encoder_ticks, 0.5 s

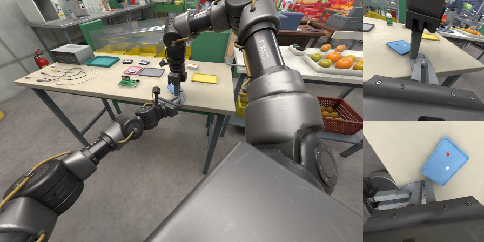R joints -50 141 33 88 -62 31 104, 553 -443 16, 0 0 -100, 45 -89 0, 11. L joints 70 -21 -87 61 -8 -9 -110, 511 -405 16, 24 -95 -19, -97 -24 0, 12. Torso joints 506. Camera 108 -55 404, 51 -48 -71, -68 -73 0
1481,3647,2425,3051,1341,2397,3236,11,2848,1806,1060,2739,1952,1947,797,12,506

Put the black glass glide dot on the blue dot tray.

1483,3642,2421,3052,1340,2397,3231,11,2848,1805,1059,2735,1948,1948,799,12,506
